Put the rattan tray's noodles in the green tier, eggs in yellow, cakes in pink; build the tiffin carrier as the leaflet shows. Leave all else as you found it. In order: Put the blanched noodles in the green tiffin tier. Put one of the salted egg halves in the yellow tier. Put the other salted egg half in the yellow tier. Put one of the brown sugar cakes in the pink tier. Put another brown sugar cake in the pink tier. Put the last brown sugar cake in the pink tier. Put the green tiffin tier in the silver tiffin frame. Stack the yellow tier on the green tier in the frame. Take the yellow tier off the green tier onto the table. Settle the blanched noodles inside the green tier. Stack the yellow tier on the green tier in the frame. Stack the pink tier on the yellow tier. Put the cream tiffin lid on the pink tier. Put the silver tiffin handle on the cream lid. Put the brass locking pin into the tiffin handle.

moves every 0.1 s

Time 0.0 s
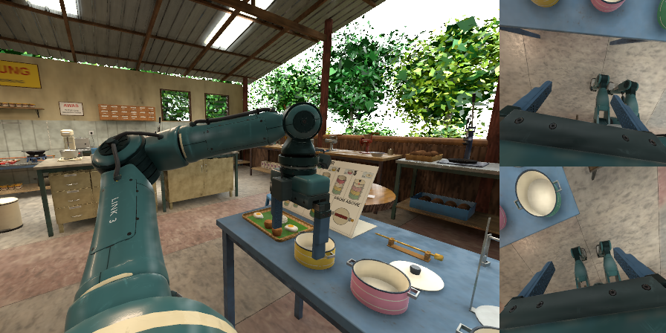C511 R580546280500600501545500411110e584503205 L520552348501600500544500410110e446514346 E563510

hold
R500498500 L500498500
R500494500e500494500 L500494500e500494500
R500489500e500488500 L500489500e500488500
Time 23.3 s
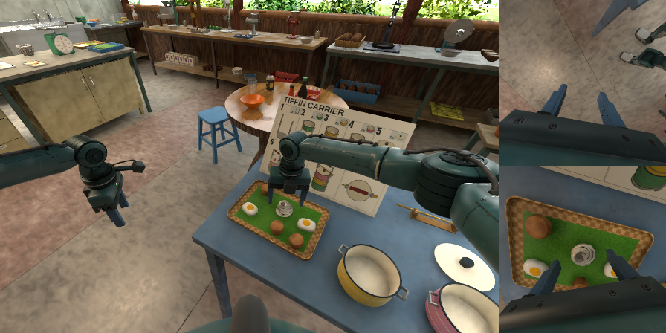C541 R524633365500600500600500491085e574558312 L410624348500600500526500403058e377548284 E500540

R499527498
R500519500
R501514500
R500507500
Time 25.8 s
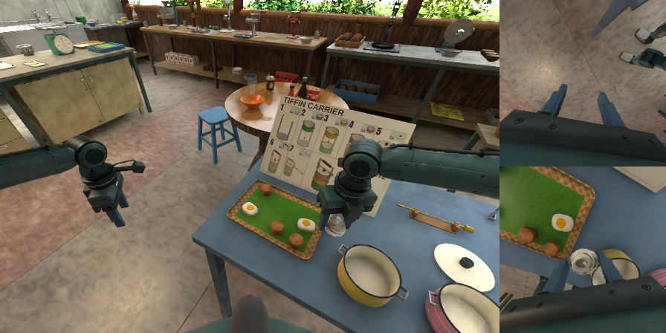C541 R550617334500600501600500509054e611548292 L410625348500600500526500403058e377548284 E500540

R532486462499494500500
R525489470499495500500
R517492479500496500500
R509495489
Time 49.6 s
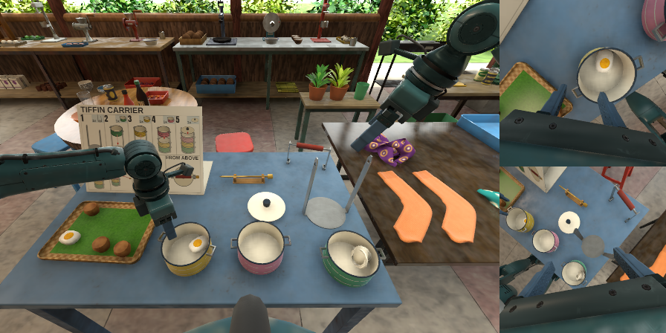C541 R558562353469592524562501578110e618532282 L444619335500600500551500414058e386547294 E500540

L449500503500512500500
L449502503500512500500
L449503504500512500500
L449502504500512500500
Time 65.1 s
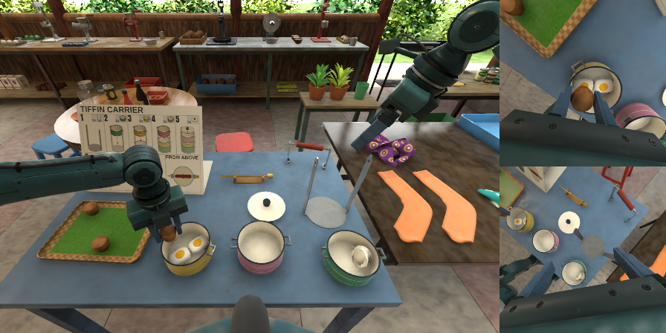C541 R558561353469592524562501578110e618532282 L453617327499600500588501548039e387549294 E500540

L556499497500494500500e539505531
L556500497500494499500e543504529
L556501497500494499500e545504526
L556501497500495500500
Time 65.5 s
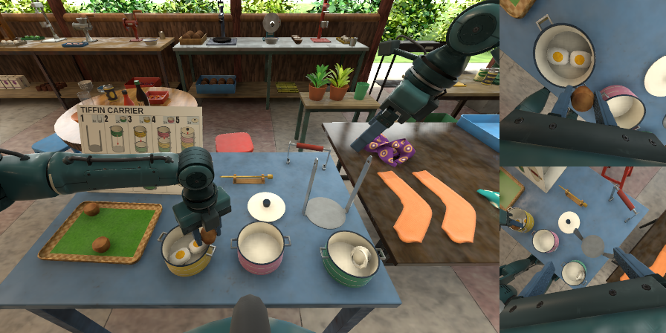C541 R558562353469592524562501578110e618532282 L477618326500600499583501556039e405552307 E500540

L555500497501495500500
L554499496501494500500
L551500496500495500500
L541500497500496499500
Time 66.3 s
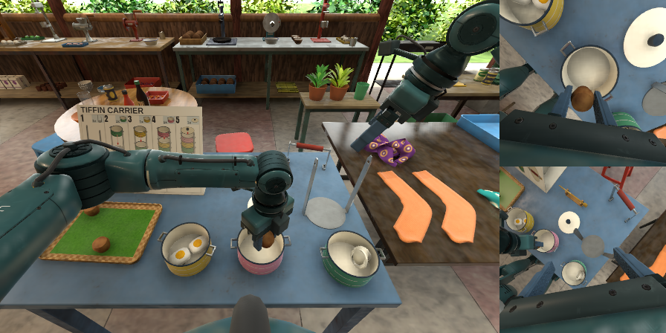C541 R558562353469592524562501578110e618532282 L508618323500600500577500564039e433556315 E500540

hold
hold
hold
hold
L503509501e504502500
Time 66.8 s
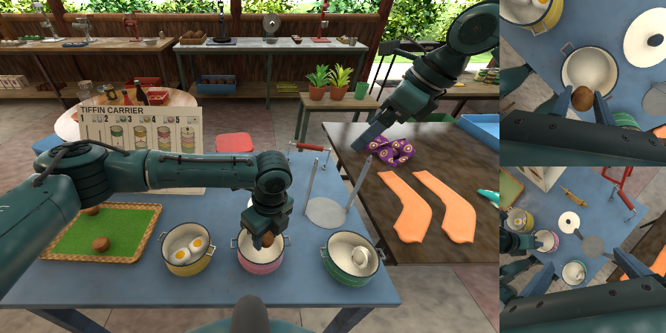C541 R558562353469592524562501578110e618532282 L508618323500600500577500564039e433556314 E500540

L506519501e510505500
L506529501
L504534501
L502532500500500500500
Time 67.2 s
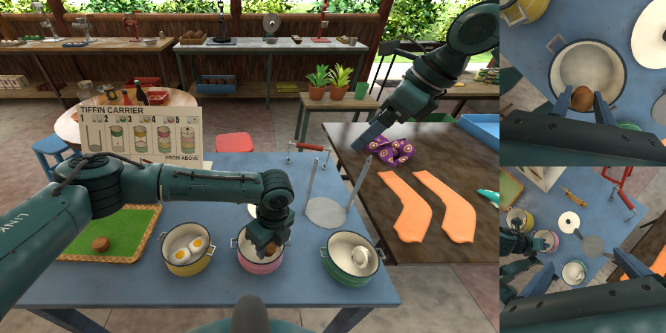C541 R558562353469592524562501578110e618532282 L511631324500600500577500564039e436561314 E500540

L500526500
L499519500
L500514500
hold
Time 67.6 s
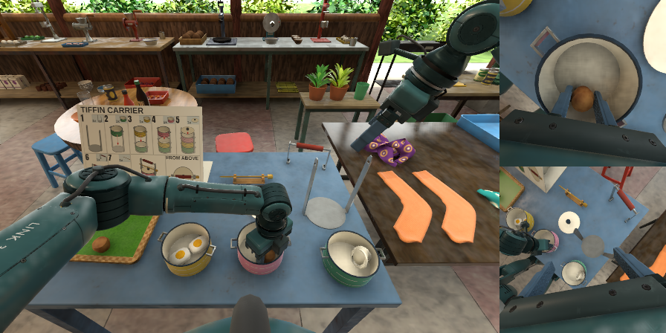C541 R558562353469592524562501578110e618532282 L511638324500600500577500564039e438565312 E500540

L500502500
hold
hold
L500500500500500500510
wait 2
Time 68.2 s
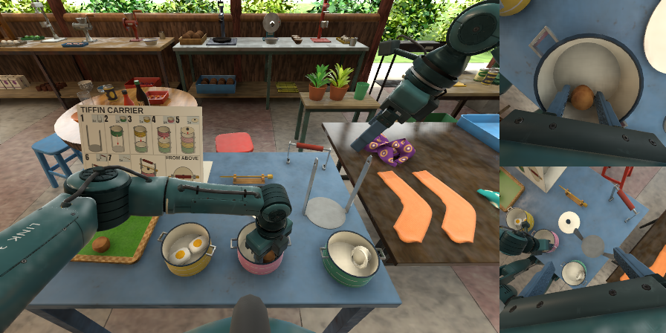C541 R558562353469592524562501578110e618532282 L511639324500600500577500564049e438566312 E500540

hold
L500493500
L501482500
L496470500500501500500
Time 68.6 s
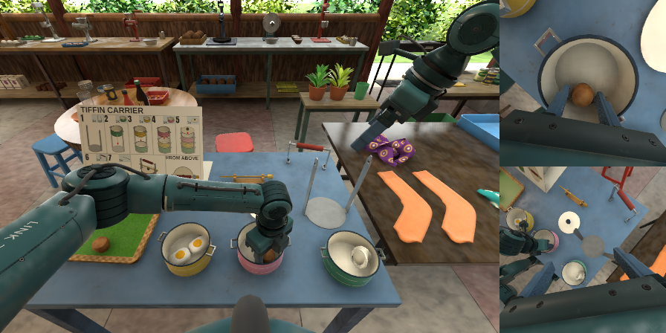C541 R558562353469592524562501578110e618532282 L511635324500600500577500564049e437564313 E500540

L487460501500503500500e483477505
L474462503499507500500e472475503
L460473504499511500500e460480498
L450482504499513500500e453485493
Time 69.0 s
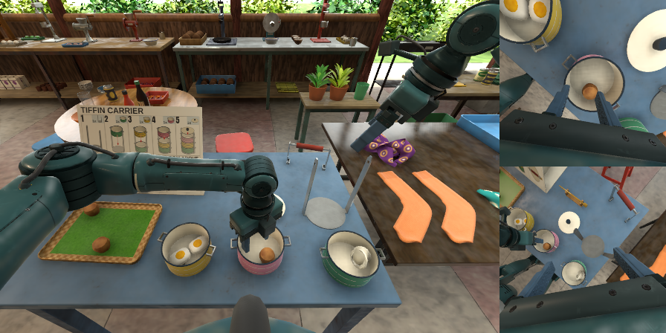C541 R558562353469592524562501578110e618532282 L503622324500600500581500558049e425555313 E500540

L447486504500514500500e450488488
L447489505500515500515e451489484
L446492504499515500500e455491481
L446496504499514500500e455492477
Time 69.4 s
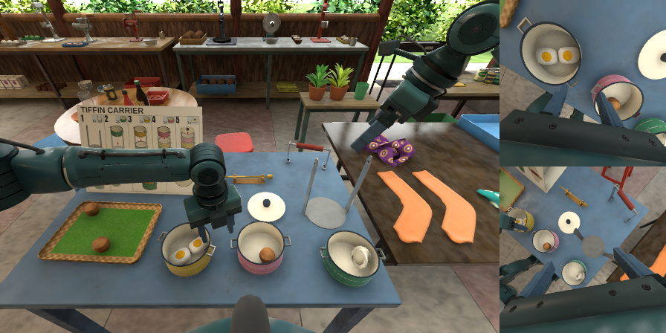C541 R558562353469592524562501578110e618532282 L477615327500600500593500537058e404550307 E500540

L445500504499514500500e458495474
L445502504499514500500e461495472
L446504504500514500500e464496470
L446506504500514500500e469497470
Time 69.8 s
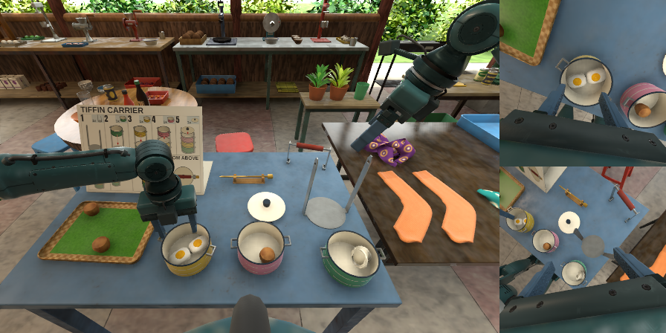C541 R558562353469592524562501578110e618532282 L456616329500600500598500519064e387548294 E500540

L445507504500514501500e472496470
L445506504500514501500
L446506505500514500500
L446506504499515500500
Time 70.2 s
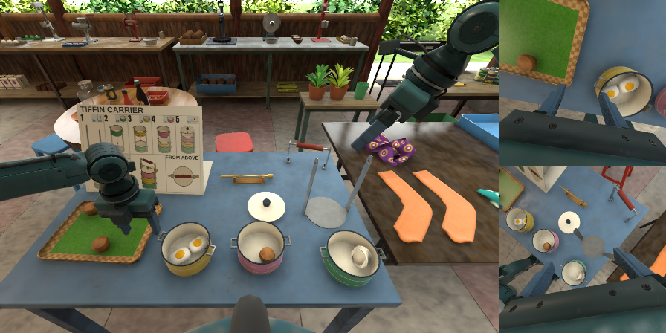C541 R558562353469592524562501578110e618532282 L430619331500600500600500495064e375547281 E500540

L446506504500515500500
L447506504500514500500
L448506504500513500500
L456505503500512500500
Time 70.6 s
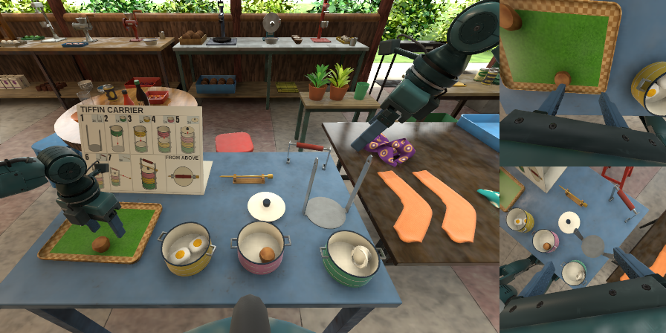C541 R558562353469592524562501578110e618532282 L407621333500600500597500475064e369547270 E500540

L467503503500509500500e495496489
L480502502500506500500
L491500501
hold
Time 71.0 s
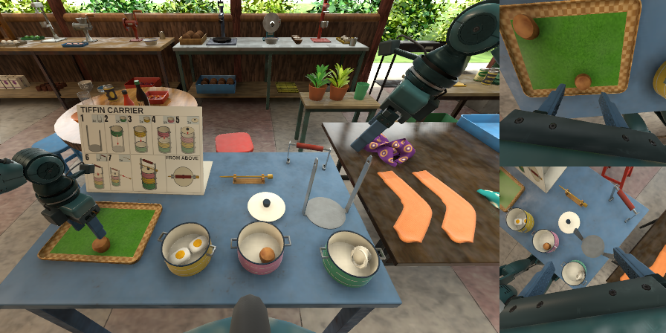C541 R558562353469592524562501578110e618532282 L397623334500600500594500465064e368546267 E500540

L500500500
hold
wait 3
L500511499
L500522499
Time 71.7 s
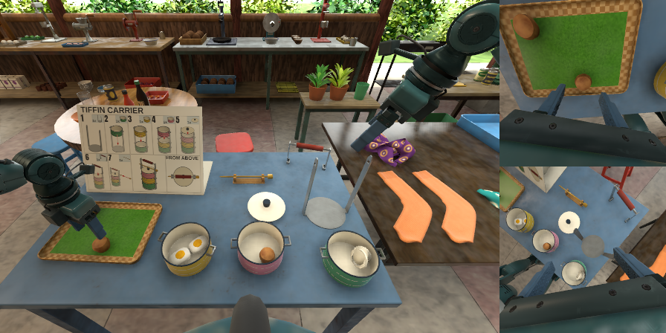C541 R558562353469592524562501578110e618532282 L397624334500600500594500465064e368547268 E500540

L500531499
L500535499
L500530499
L499521500
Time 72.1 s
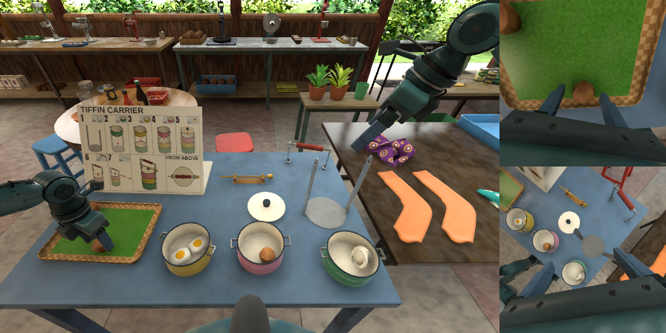C541 R558562353469592524562501578110e618532282 L397638334500600499594500465064e370551270 E500540

L500511500
L500503500
hold
hold
hold
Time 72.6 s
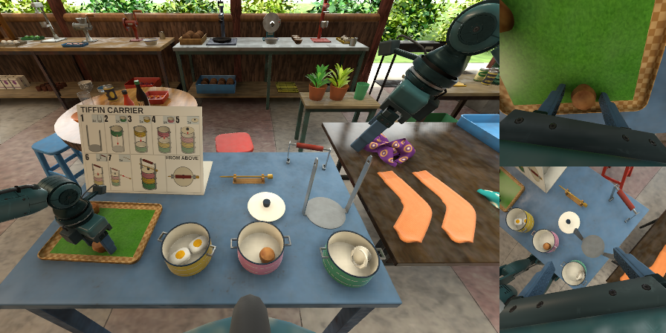C541 R558562353469592524562501578110e618532282 L397640334500600500594500465064e370552271 E500540

L500500500500500501480
hold
L500500500
hold
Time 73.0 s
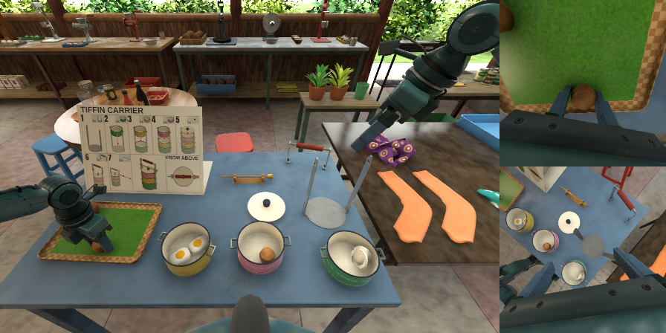C541 R558562353469592524562501578110e618532282 L397640334499600500594501465044e371552271 E500540

hold
hold
L500500500500499500496
hold
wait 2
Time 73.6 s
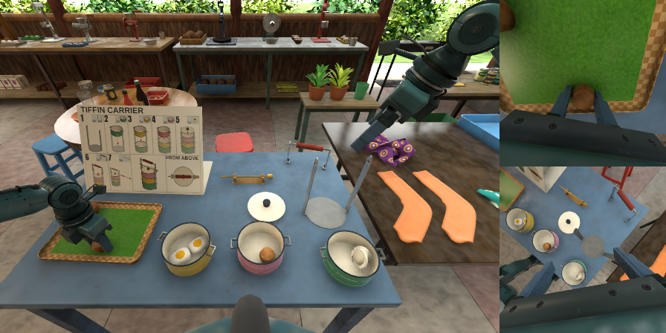C541 R558562353469592524562501578110e618532282 L397640334499600500594501466040e371552271 E500540

hold
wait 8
L500488500
L503475500
L517469500
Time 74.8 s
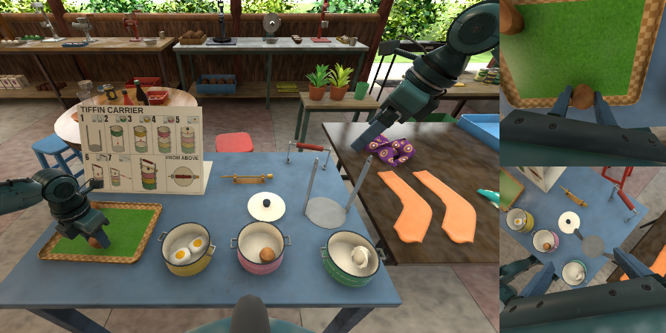C541 R558562353469592524562501578110e618532282 L398634334499600500594501466040e370550270 E500540

L533471500500499499500e501489505
L545477500
L552484500500498500500
L555489500
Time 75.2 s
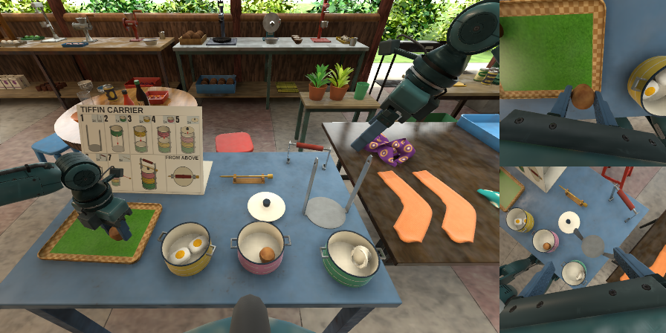C541 R558562353469592524562501578110e618532282 L418624333500600500595500468040e372547275 E500540

L555489500500498500500
L555490499500498500500
L555490500500498500500e524498532
L556492499500498500500
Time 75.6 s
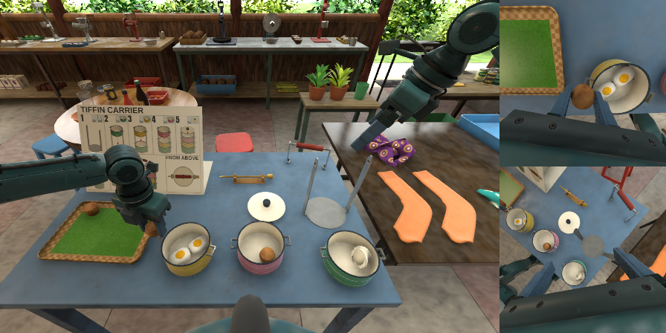C541 R558562353469592524562501578110e618532282 L442620333499600500596501471040e380548288 E500540

L556494499500498500500
L556496499500498500500
L556498500500498499500
L556499500500498499500
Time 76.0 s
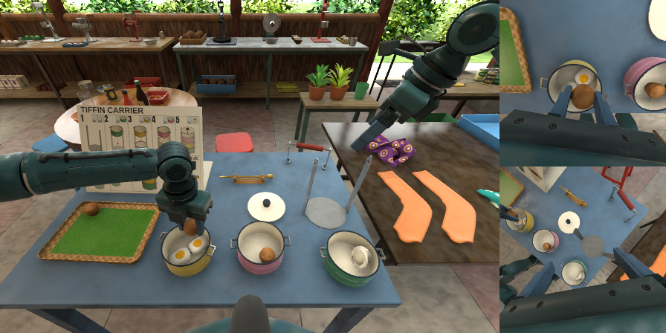C541 R558562353469592524562501578110e618532282 L466619332500600500597500474040e395550301 E500540

L556500499500498500500e544502526
L555500499500498500500
L551500500500498500500
L541500499
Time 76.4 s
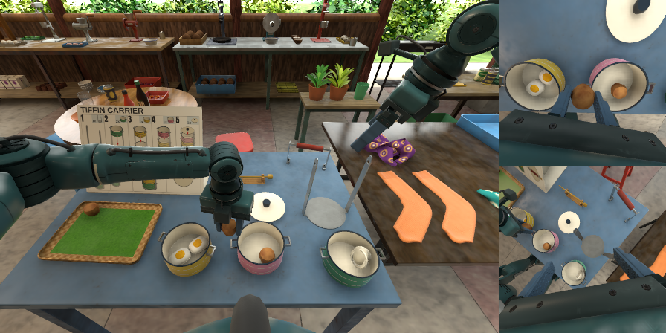C541 R558562353469592524562501578110e618532282 L487619331500600500597500477040e415552311 E500540

L528500499501499499500
L515500500
hold
L500499500500500500500
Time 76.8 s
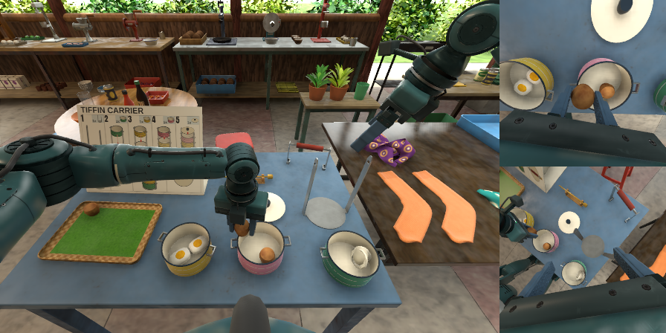C541 R558562353469592524562501578110e618532282 L494619331500600500598500478040e421553313 E500540

hold
hold
L500500501
B500500499
B501500496
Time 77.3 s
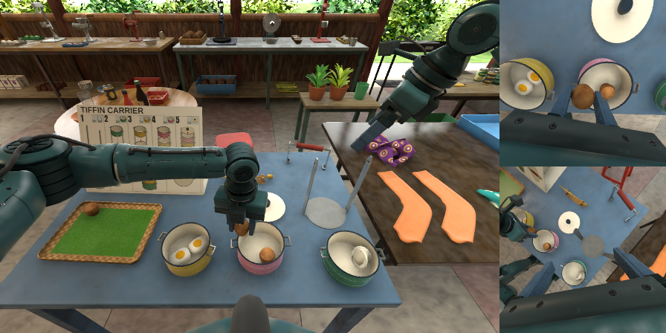C541 R558562353469592524562501578110e618532282 L494619331500600500598500478040e421553313 E500540

B502500492
B503500489
B504500488
B504499486
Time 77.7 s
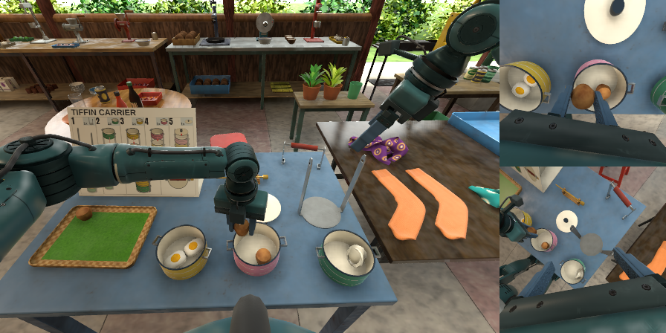C541 R558562353469592524562501578110e618532282 L494619331500600500598500478040e421553313 E500540

B504499484
B504499484
B505500484
B505500484
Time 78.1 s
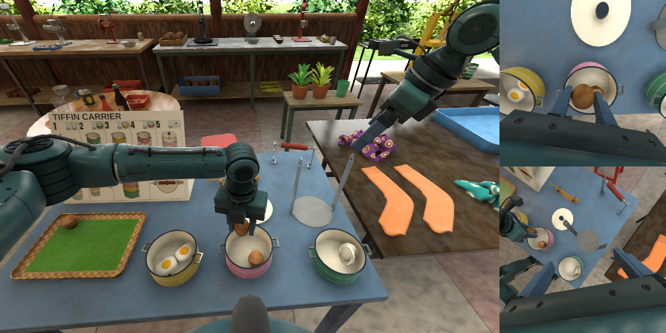C541 R558562353469592524562501578110e618532282 L494619331500600500598500478040e421553313 E500540

B504500485
B503499487
B503499489
B502500492
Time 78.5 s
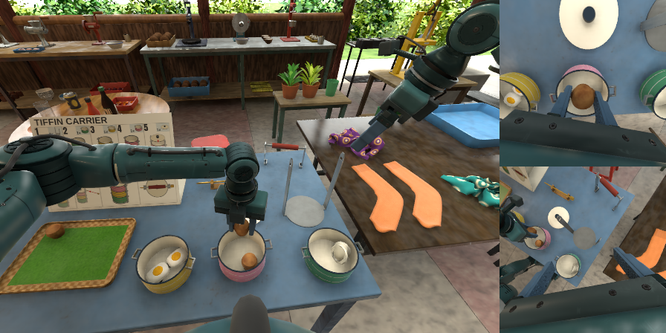C541 R558562353469592524562501578110e618532282 L494619331500600500598500478040e421553313 E500540

B501500495
hold
hold
hold
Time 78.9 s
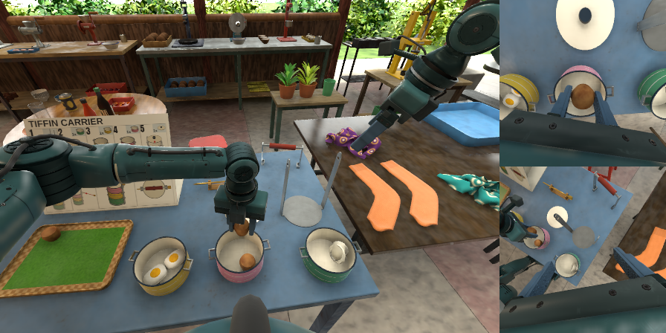C541 R558562353469592524562501578110e618532282 L494619331500600500598500478040e421553313 E500540

hold
L500509500
L501519500
L501529499
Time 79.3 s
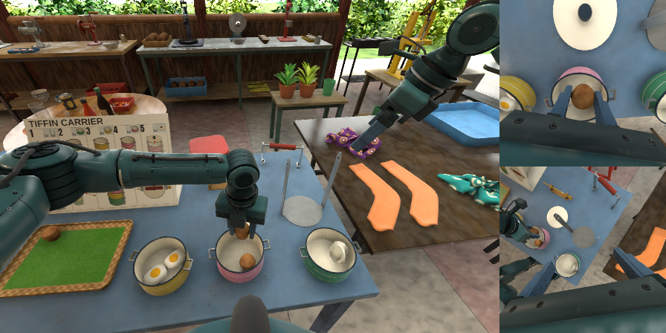C541 R558562353469592524562501578110e618532282 L495624331500600500598500478040e422555313 E500540

L500533499
L499531499
L500524500500500500500
L500518500
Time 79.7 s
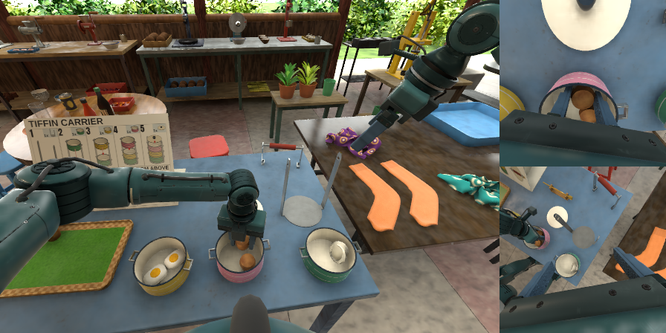C541 R558562353469592524562501578110e618532282 L495636331500600500598500478040e424562312 E500540

L500513500
L499507500
L500502500
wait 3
L500500500500500500509
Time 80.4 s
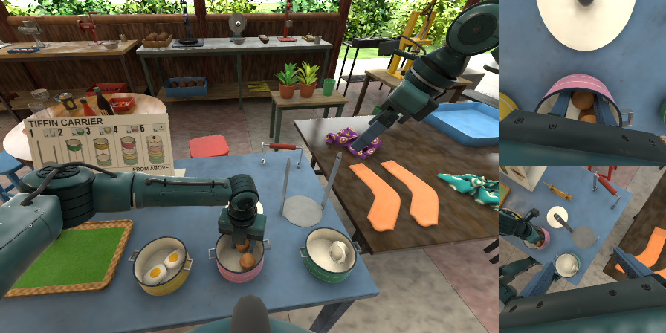C541 R558562353469592524562501578110e618532282 L495639331500600500598500478040e424564311 E500540

hold
hold
hold
L500494500
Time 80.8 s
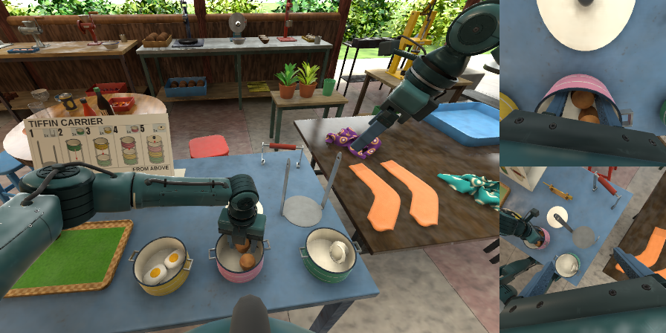C541 R558562353469592524562501578110e618532282 L495639331500600500598500478049e424564311 E500540

L500483500e498488503
L500469500e496481504
L500458500e495477504
L491459501500501500512
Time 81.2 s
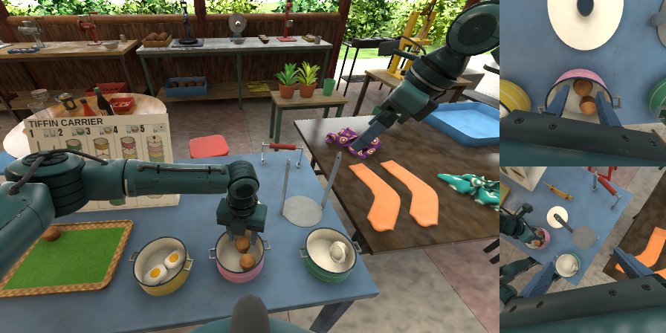C541 R558562353469592524562501578110e618532282 L495627331500600500598500478049e422557312 E500540

L474473502499503500500
L459487503499503500500
L451496503500503500500
L448500504500503500500
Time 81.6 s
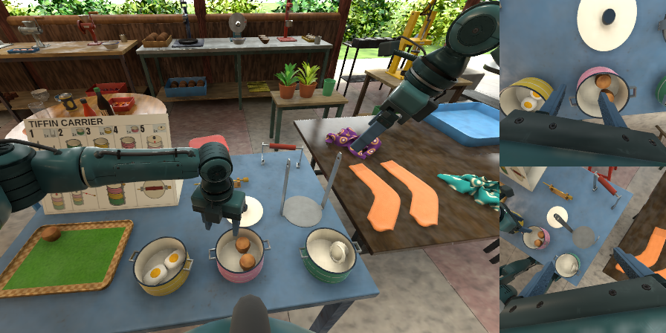C541 R558562353469592524562501578110e618532282 L479619332500600500597500474061e408552308 E500540

L447502504499503500500e460494479
L447502504499503500500e462492477
L448501503500504500500
L448501503500503500500
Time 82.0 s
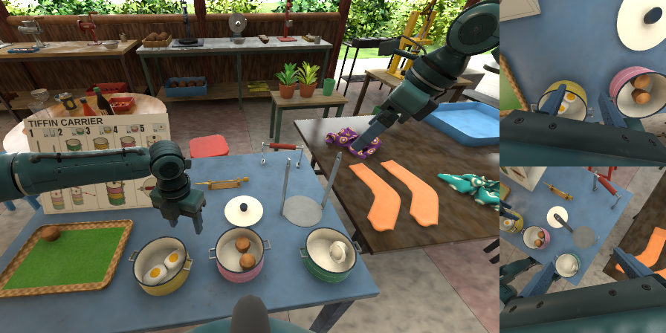C541 R558562353469592524562501578110e618532282 L459619334500600500595500470061e391549298 E500540

L447502503500503500500
L447502504500503500500
L448501504500503500500
L448501504500503500500
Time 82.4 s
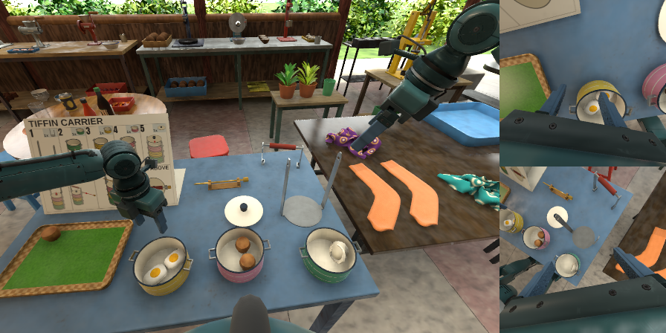C541 R558562353469592524562501578110e618532282 L434620336501600500594500465061e379549286 E500540

L447501504500503500500e482494475
L447502503500503500500e486494479
L448501504500503501500
L448501503500503501500
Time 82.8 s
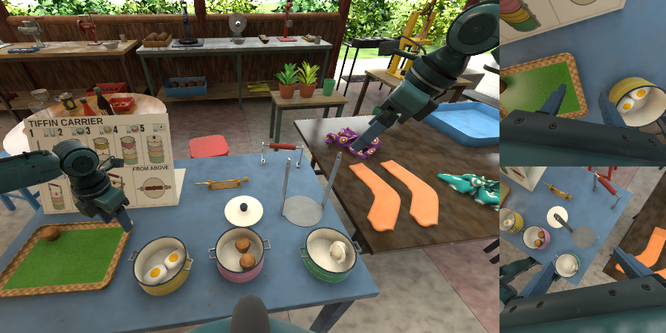C541 R558562353469592524562501578110e618532282 L411621338500600500592500460061e372547276 E500540

L447501503500503500500
L447502503500503500500
L448501504500503500500
L448501504500504500500
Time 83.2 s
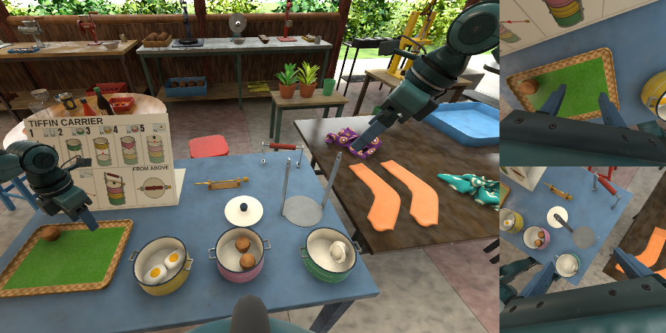C541 R558562353469592524562501578110e618532282 L388621340500600500590500456061e369547269 E500540

L448501504500504500500
L449501504500503500500e500498500
L451501504501503500500e502498505
L458500504
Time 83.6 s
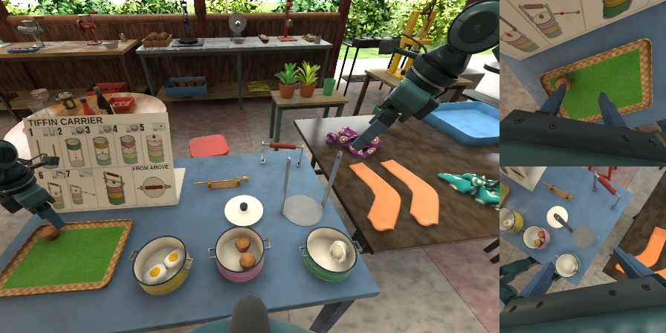C541 R558562353469592524562501578110e618532282 L365622342501600500587499451061e369547269 E500540

L469501501500502501500
L481501501
L492500501
hold
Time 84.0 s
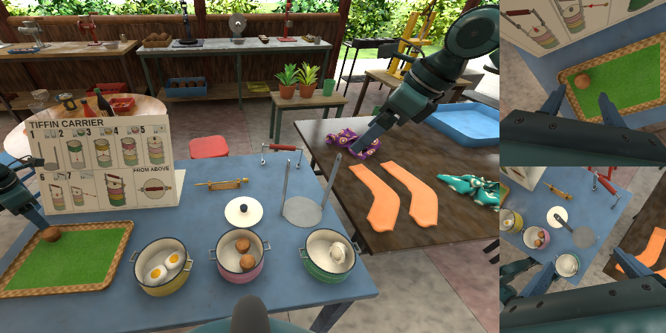C541 R558563353469592524562501578110e619532282 L356623343500600500586500450061e370549271 E500540

hold
hold
hold
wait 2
L500511500
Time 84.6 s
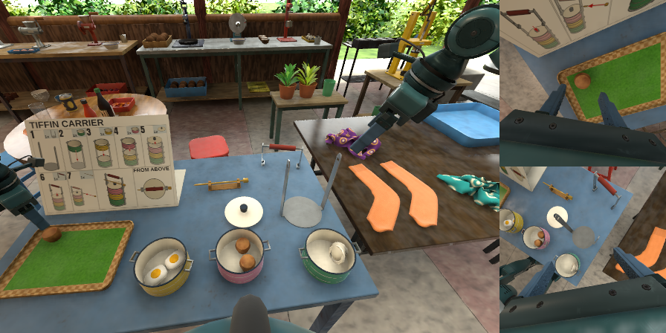C541 R558563353469592524562501578110e618532282 L356624343500600500587500450061e370549271 E500540

L500523500
L500533500
L500536500
L500531500
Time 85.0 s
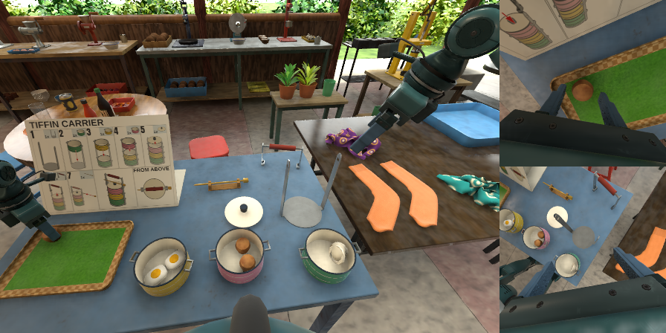C541 R558563353469592524562501578110e619532282 L356636343500600500587500450061e372554274 E500540

L500522500
L500511500
hold
hold
L500500500500500500482
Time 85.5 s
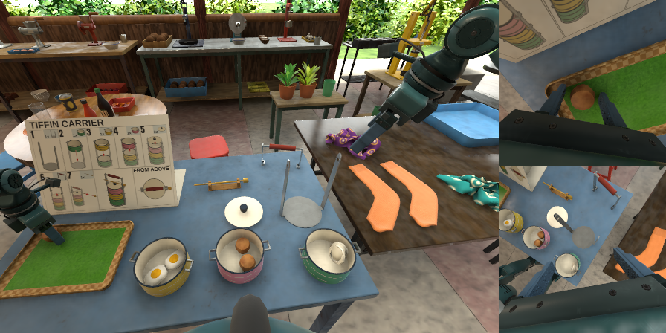C541 R558563353469592524562501578110e618532282 L356642343500600500587500450061e374557276 E500540

hold
hold
hold
hold
hold
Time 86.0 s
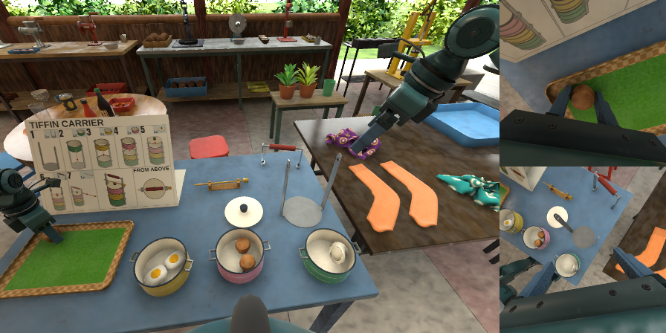C541 R558563353469592524562501578110e618532282 L356642343500600500587500450043e374557276 E500540

L499500500500500500497
hold
L500500500
hold
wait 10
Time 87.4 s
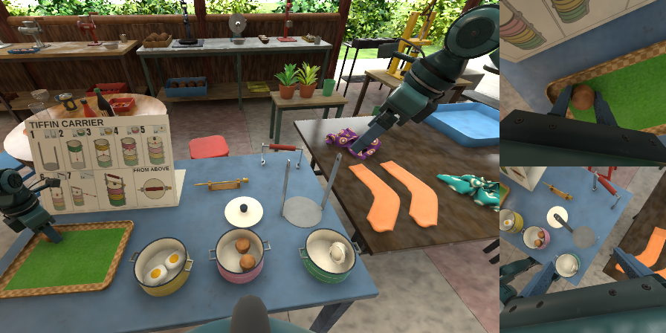C541 R558563353469592524562501578110e619532282 L356642343500600500587500450040e374557276 E500540

hold
L500488500
L503476500
L516470498500503500500
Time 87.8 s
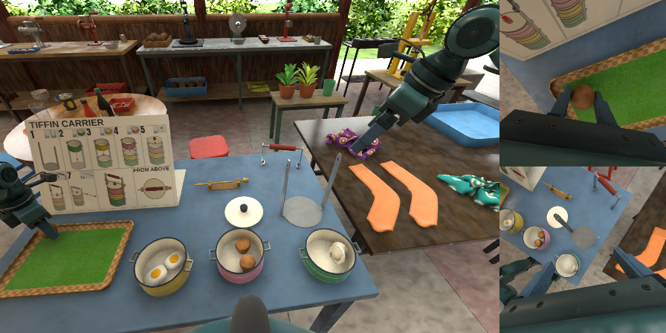C541 R558563353469592524562501578110e619532282 L357636343500600500586500450040e372554274 E500540

L532473496500505500500
L544481494500507500500e492486487
L551488492500509500500
L554492492499509500500
